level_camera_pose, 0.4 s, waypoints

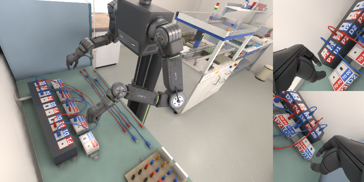R -350 600 865, -22 97 11, -73 -9 -68, 10, tips 12 23 104, 12 55 105, 6 36 62, -9 34 55, -18 33 50. L -103 585 422, -7 96 -27, 85 20 49, 6, tips 12 -26 104, 13 -53 105, 6 -36 62, -8 -34 55, -18 -33 50. Base. Camera 743, 12 64 76, 98 -18 0
R413650466478597511427491432010t500500500i500500500m500500500r500500500l500500500 L474646355493596473585520549006t500500500i500500500m500500500r500500500l500500500 B500500500

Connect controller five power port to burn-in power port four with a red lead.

R417671496454575548422492438010i499501500l501500499 L508669375527577442582513556007l501500499
